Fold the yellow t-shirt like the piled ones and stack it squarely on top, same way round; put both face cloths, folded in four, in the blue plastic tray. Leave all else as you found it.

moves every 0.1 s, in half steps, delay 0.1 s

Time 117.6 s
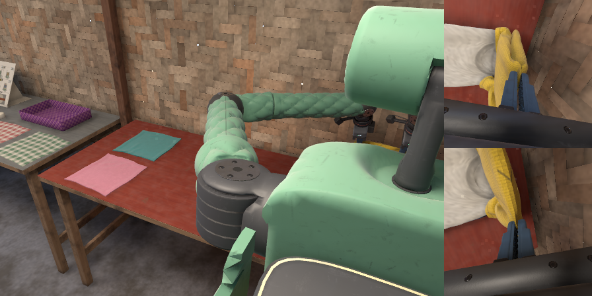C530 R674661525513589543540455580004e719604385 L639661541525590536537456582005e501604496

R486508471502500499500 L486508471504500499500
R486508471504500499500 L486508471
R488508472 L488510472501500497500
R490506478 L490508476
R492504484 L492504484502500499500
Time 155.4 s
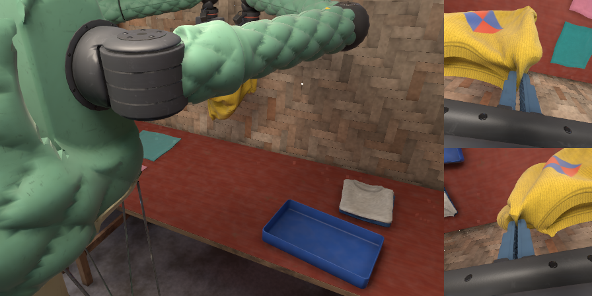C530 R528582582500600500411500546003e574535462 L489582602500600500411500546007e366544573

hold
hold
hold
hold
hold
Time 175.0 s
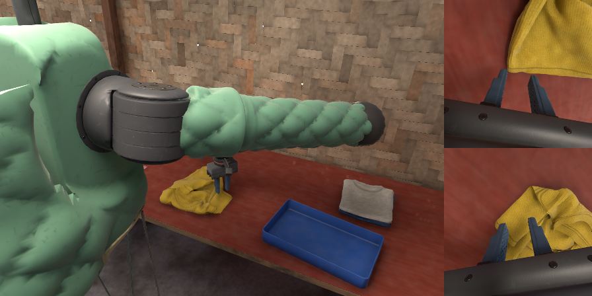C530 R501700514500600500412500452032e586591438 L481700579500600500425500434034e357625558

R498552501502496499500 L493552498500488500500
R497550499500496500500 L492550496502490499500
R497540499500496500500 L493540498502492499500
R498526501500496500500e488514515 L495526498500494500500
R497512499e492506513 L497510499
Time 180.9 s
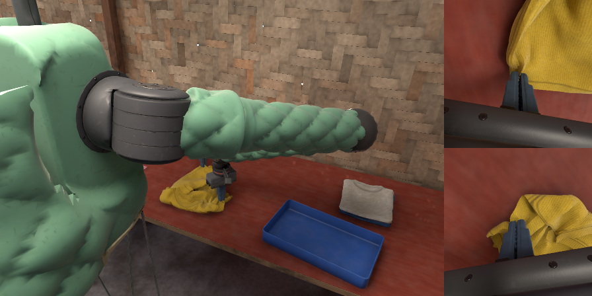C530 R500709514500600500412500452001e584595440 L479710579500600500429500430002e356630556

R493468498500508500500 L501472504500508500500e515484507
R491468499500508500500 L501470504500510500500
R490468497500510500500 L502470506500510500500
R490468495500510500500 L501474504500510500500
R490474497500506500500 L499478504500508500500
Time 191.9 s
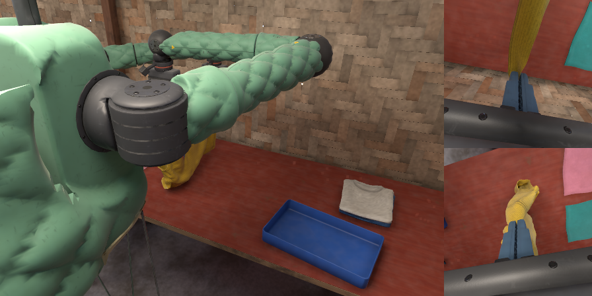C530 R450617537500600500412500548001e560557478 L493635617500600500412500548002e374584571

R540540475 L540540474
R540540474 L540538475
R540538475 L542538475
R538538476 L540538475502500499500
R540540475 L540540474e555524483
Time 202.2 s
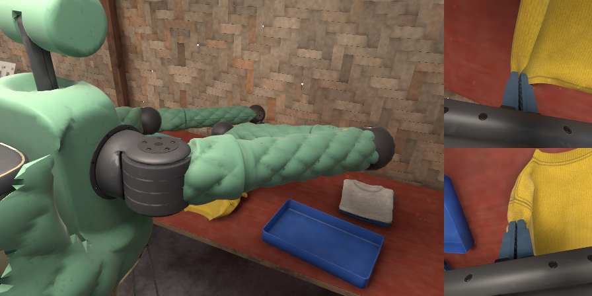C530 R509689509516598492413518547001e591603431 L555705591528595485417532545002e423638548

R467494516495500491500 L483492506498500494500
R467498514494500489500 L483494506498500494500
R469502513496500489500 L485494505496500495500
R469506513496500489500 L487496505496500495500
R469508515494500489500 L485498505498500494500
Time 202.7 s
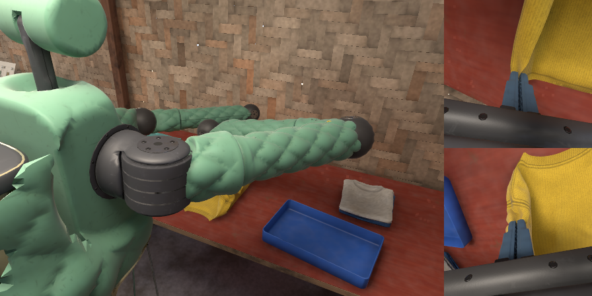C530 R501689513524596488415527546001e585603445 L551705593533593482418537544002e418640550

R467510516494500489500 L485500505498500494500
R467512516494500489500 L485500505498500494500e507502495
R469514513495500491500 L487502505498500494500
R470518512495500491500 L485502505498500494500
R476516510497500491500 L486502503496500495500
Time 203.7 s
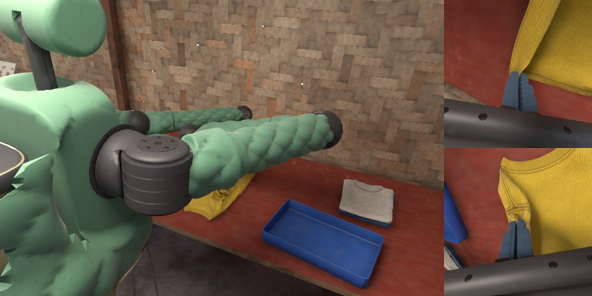C530 R490695519536591481420541543001e571607464 L547707595538590479421544543002e411643552

hold
hold
hold
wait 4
R496498499
hold
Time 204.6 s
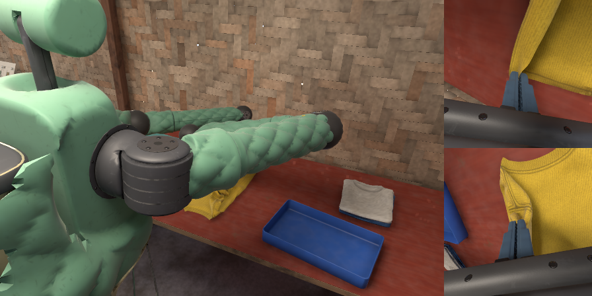C530 R490695519536591481420541543001e571607465 L547707595538590479421544543002e411643552

hold
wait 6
R494502502 L496498499
R491510503499500498500 L494500500499500498500
R487518505499500496500 L492502503499500496500
R486522507497500497500 L489504504499500496500
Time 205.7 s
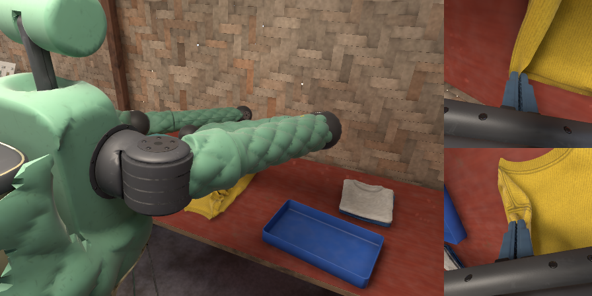C530 R489696519537591481420541543001e570608466 L546707595539590479421544543002e410643552

R484524508497500497500 L489506504499500496500
R483526506498500494500 L488506502
R483526506498500494500 L488506502499500496500
R482524508499500496500 L489504504
R484524508499500496500 L491504503499500496500
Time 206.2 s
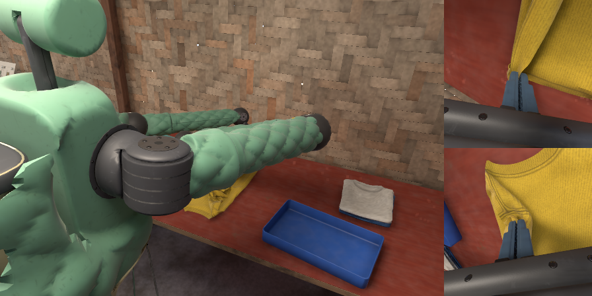C530 R486703521540589478422545542001e565612471 L544710596541588478422547542002e408646552

R483524506499500496500 L491504503499500496500
R483524506499500496500 L491506503499500496500
R486522507499500496500 L491504503
R487518505499500496500 L492504501499500498500
R491512503 L494502500
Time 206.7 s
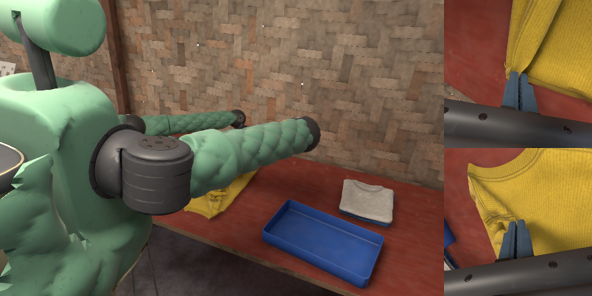C530 R482710524543587477423549542001e559616476 L542712598543587477424549542002e406648552

R494506502499500498500 L497498499499500498500
hold
hold
hold
hold
hold
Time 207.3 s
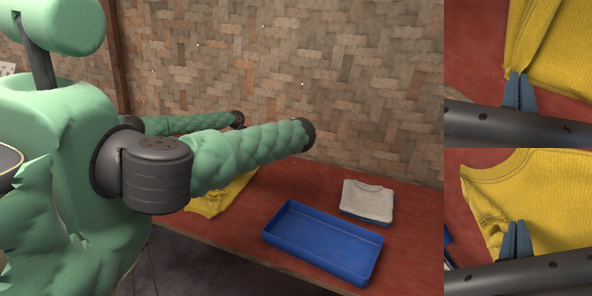C530 R481712524544587477424550541001e557618477 L542713598544586476424550542002e405648551

R499496498
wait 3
R497494499500500500521 L496494499500500500520
R497492499 L496492499
R496490499 L494490500
R496492499 L496490499
R494488500 L494486500
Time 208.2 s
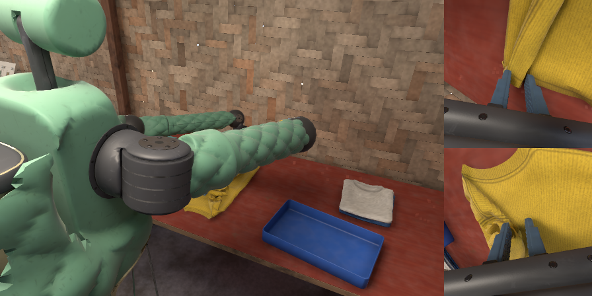C530 R481711525544587476424550541022e557617477 L541712598544586476424550542022e405648552

R492486503 L492484501
R491480503 L489480504
R489476504e489488512 L487476505
R485472505e484466522 L485470505
R485470505e480450528 L485468505
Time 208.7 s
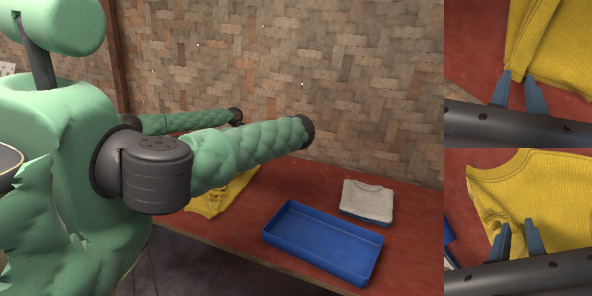C530 R479708525544587476424550541022e556615479 L539708599544587476424550542022e402647553

R491478503e484466520 L491476503
R496490501
hold
hold
hold
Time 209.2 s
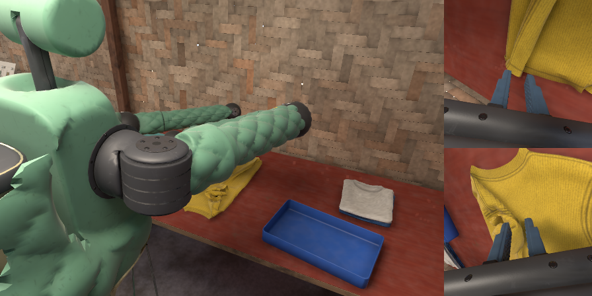C530 R477704527544587476424550541022e554607483 L537704600544586476424550542022e400646555

hold
R489486499503500508508 L484486503505498507508
R482472502507500514500 L472474510507498514500
R480458503512500521500 L460458514512500521500e508454516
R481450500513502525504 L455452511514500527503
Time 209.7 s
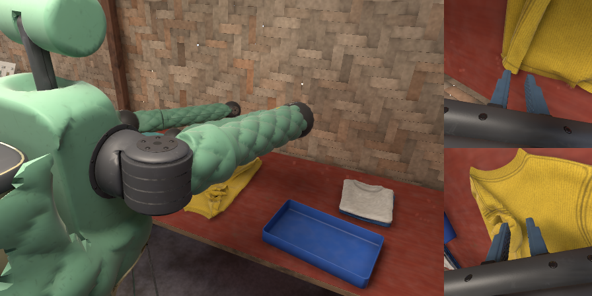C530 R475702527539589478421545542031e555606481 L534702602540589479421545542031e398643556

R488444496512502528500 L454446514514500527500
R494442489510502528500 L455448509514500527500
R504440482507500527500 L456450502513500525500
R514440474507500527500 L457448498513500525500
R526440466507502527500 L459450493510500524500
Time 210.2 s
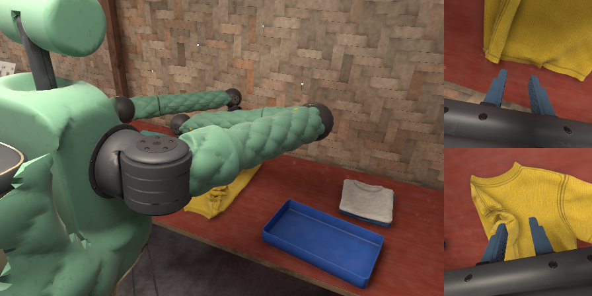C530 R473688526517598487414521546035e568603469 L523690605519598491414521546034e394631562

R534442463505502526500 L464450489512500523500e515458507
R533452467503502520500 L473460488508500518500
R525466474503500514500 L480472490506500513500
R512482485 L486486496503500508500
R501492496501500502500
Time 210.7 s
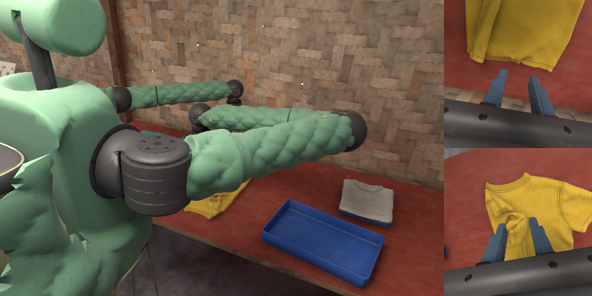C530 R481675517497600492412501548035e583601449 L515680603501600500412501547034e392621565

hold
hold
R502502499500508500505
R504508501500518500500 L499496496
R508514504499526498500
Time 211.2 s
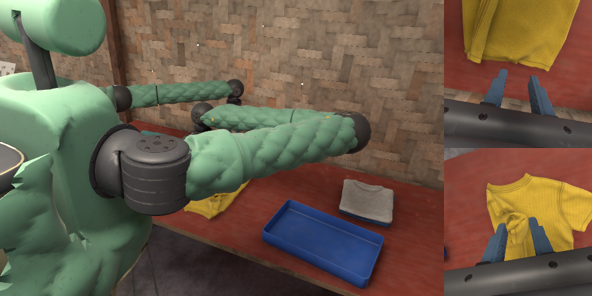C530 R481675517496600492413500550035e584601447 L514679603500600500412500547034e393621566

R508516506501532497497
R509518507501534497500
R511520507501536497500
R511520507501536497500e499512498
R510518505501534497500e499512498
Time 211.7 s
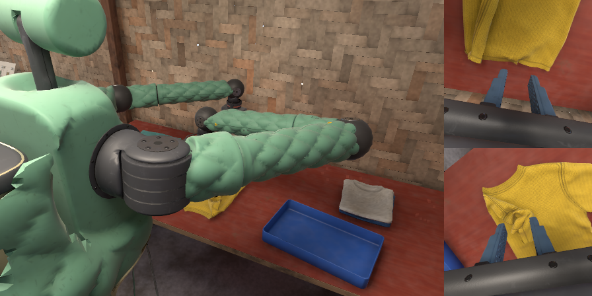C530 R484680519495600494431501572037e584604445 L515679603500600500412500547034e393621566

R510516505501534497500
R510518505499536498500
R510520505499536498500
R511520507501536497500
R509518507501534496500
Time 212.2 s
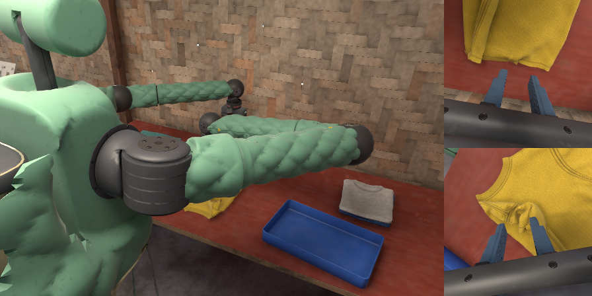C530 R488685521495600496458502591037e585608443 L515679603500600500412500547034e393621566

R509518507501534496500
R508518506501536497500
R510518505501536497500
R511518507501536497500
R511520507501536497500e496516501
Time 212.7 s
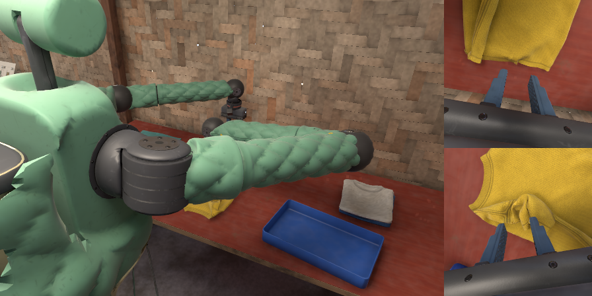C530 R491691523497600497489502599037e585612442 L515679603500600500412500547034e393621566

R511520507501536497500
R510518505501534497500
R510518505501534497500
R511518507501536497500
R511518507501536497500
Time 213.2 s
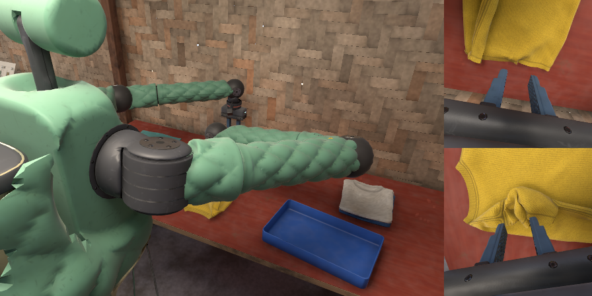C530 R495697524498600499521501598037e585615440 L515679603500600500412500547034e393621566

R510518505501534497500
R508514504501526497500
R505508502499518498500
R501502502500510500500
hold
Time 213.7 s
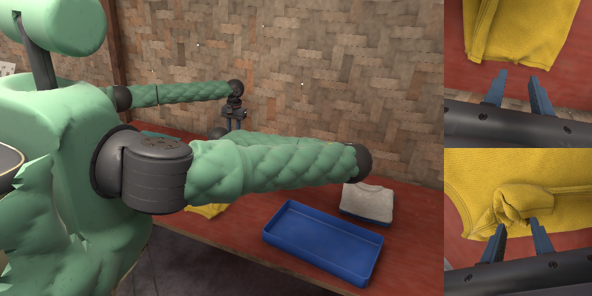C530 R498701526500600499546501589037e585619439 L515679603500600500412500547034e393621566

R497498499
hold
R497500499499500498496
R499504498
R500512500
R502522499
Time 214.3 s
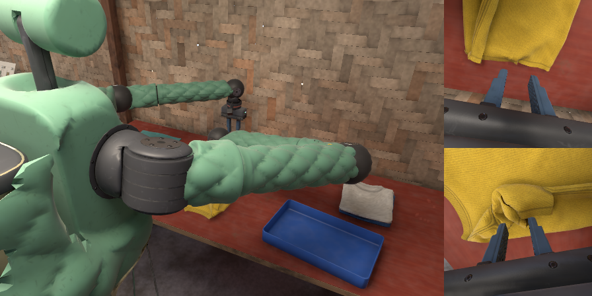C530 R498702526500600499548500588033e585620439 L515679603500600500412500547034e393621566

R502528499
R504530501e494514506
R504530501502500499500
R502524499
R499516498
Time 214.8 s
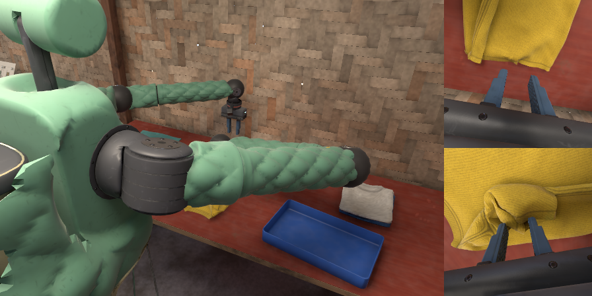C530 R499710526500600500548500588033e584623439 L515679603500600500412500547034e393621566

R500508500
hold
hold
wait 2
R497496499500500500490
R497496499500500500490
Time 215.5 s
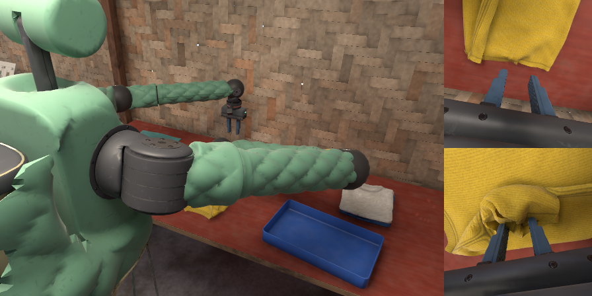C530 R500713526500600500548500588033e584624439 L515679603500600500412500547034e393621566

R497496499499500498490
hold
R497498499
hold
R497498499500500500490
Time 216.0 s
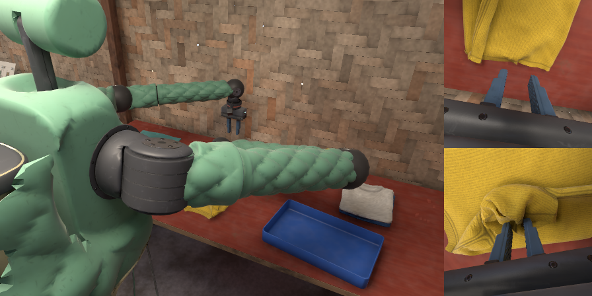C530 R500712526501600500548500588019e584624439 L515679603500600500412500547034e393621566

hold
hold
hold
R497496499500500500495
hold
hold
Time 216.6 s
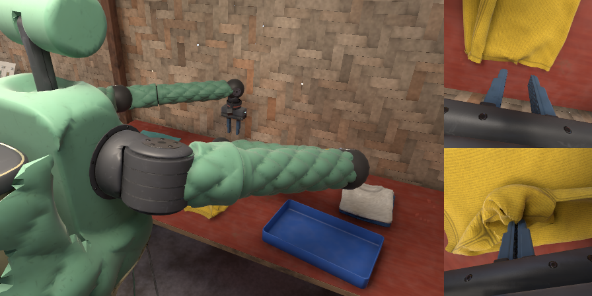C530 R500712526501600500548500588003e584624439 L515679603500600500412500547034e393621566

R497498499
hold
R497498499500500500490
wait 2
R496486499499500498500
R494476502499500496500
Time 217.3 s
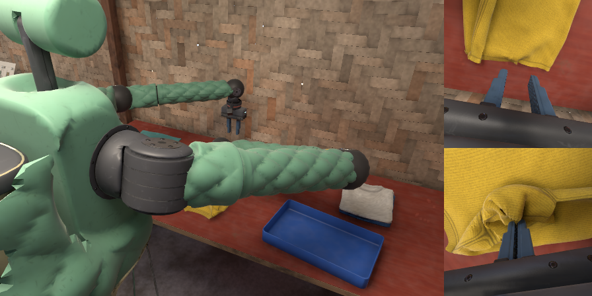C530 R500712526500600500548500588003e584624439 L515679603500600500412500547034e393621566

R491466503498500494500
R487464505495500493500
R485466505495500491500
R483470506495500491500
R479476507494498489500
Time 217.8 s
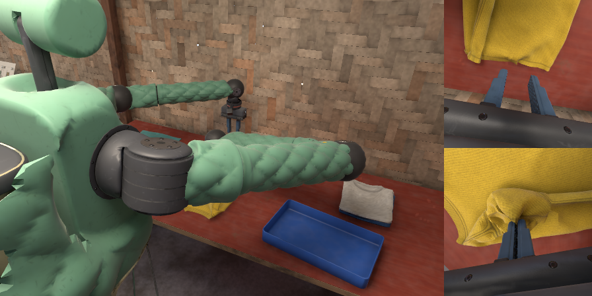C530 R497704528506600497548500588003e582620444 L515679603500600500412500547034e393621566

R475482509493498486500
R470484512492500484500
R467486514492500482500
R464488512490500482500
R466490512490500484500
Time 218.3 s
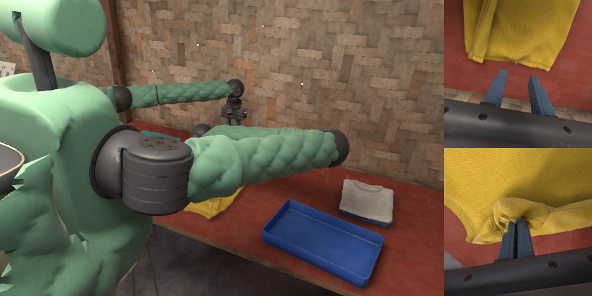C530 R490701531519598490547500588003e575617457 L515679603500600500412500547034e393621566

R467494514492500484500
R470498512493500486500
R470506510493500486500
R472512510494500487500
R472518510494500487500
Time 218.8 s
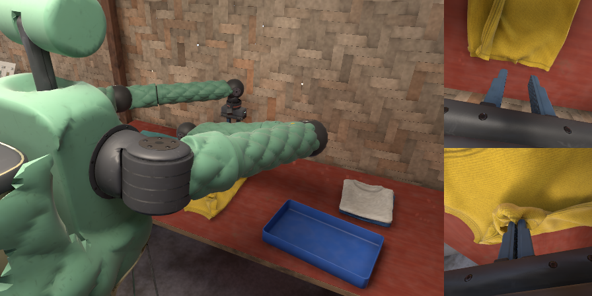C530 R483701534532593483547500588003e564617471 L514679603500600500412500547034e393621566

R474520509494500487500
R475522507494500487500e451508542
R477524506496500489500e452492544
R477522508497500492500e454480544
R479522507498500494500e461496533
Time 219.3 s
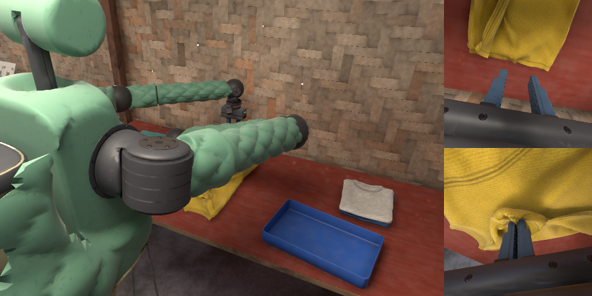C530 R476708537542588478548500588003e552617482 L514679603500600500412500547034e393621566

R485518505499500496500e471508521
R491516503
hold
hold
hold
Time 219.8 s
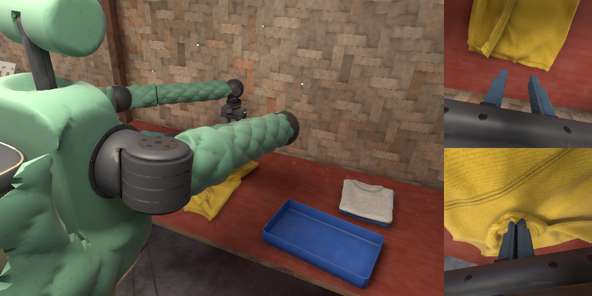C530 R473712539544587477548500588003e546616487 L514679603500600500412500547034e393621566

hold
hold
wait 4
R505488496501500502500
R509480497502500506500
R516470497503500509500
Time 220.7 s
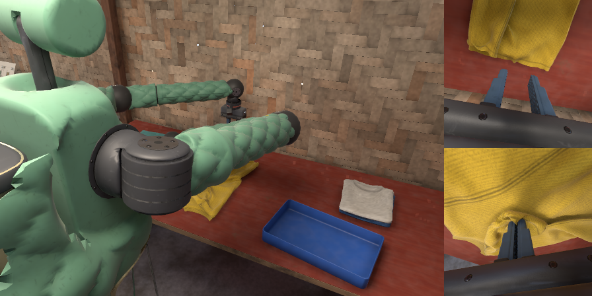C530 R474711539543587477548500588003e547616486 L514679603500600500412500547034e393621566

R521464495506500511500
R525462493506500511500
R525466491506500511500
R527468493506500511500
R529466492506500511500
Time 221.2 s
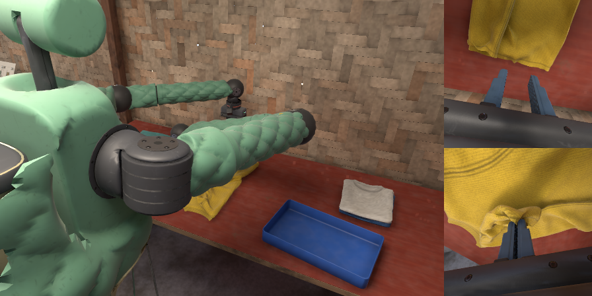C530 R480703537535592481548500588003e556611479 L514679603500600500412500547034e392621566

R528468490504500511500
R530470490504500511500
R532470489506500511500
R531470487505500509500
R533472486505500509500
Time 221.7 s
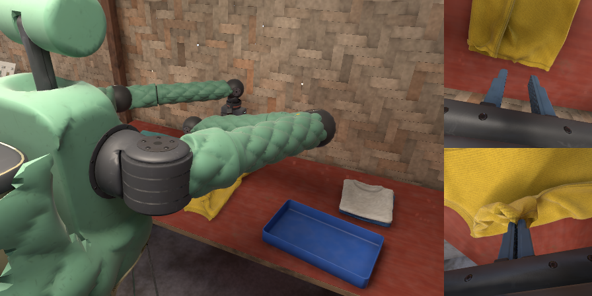C530 R488695535525596486547500588003e568607469 L514679603500600500412500547034e392621566

R531476487505500509500
R535476486505500509500
R533480486506500511500
R535482486506500511500
R535486484504500511500
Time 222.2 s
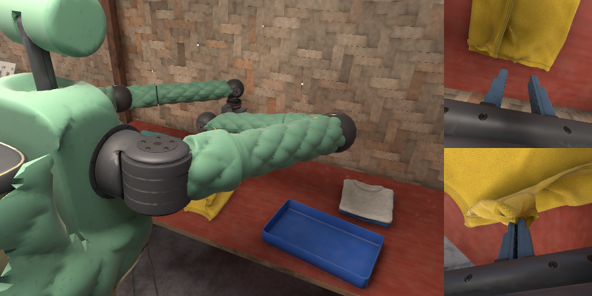C530 R497689532517598491547500588003e578605456 L514679603500600500412500547034e393621566

R532488483505500509500
R532490483505500509500
R534490482506500511500
R534490482506500511500
R538492481506500511500e525498449
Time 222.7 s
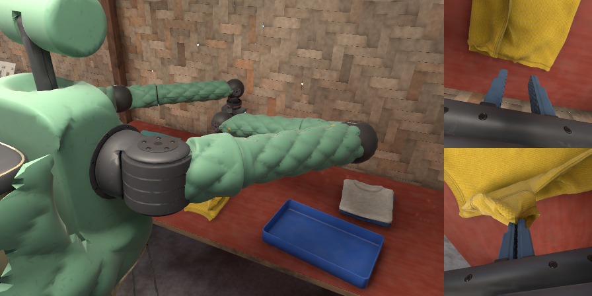C530 R507687528507600496547500588003e586605442 L515679603500600500412500547034e393621566

R536494481506500511500e523500450
R526494485505500507500
R518496490502500506500
R507496495
hold
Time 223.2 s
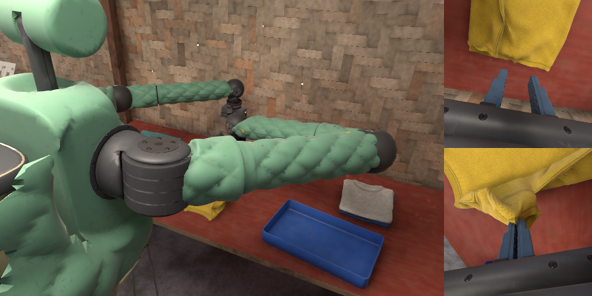C530 R515686524500600500547500588003e592604429 L515679602500600500412500547034e392621566

hold
hold
hold
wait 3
R488498502499500496500
R479500505497500492500
